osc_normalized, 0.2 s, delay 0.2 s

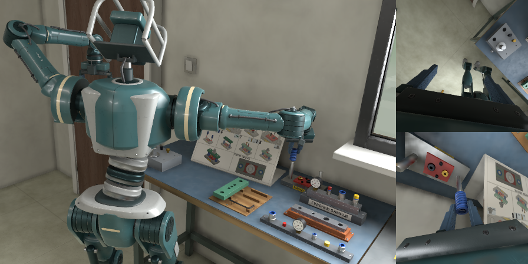R 432 -601 956, 39 9 -92, -21 98 0, 27. L 365 268 1161, 0 0 -100, 0 -100 0, 110. Base. Camera -1137 -439 1597, 92 16 -36, 18 -98 5

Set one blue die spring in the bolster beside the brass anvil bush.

[-0.001, -0.001, -0.058, 0.000, 0.000, 0.000, 0.99, 0.000, 0.000, 0.000, 0.000, 0.000, 0.000, -1.00, 0.000, 0.000, 0.000]
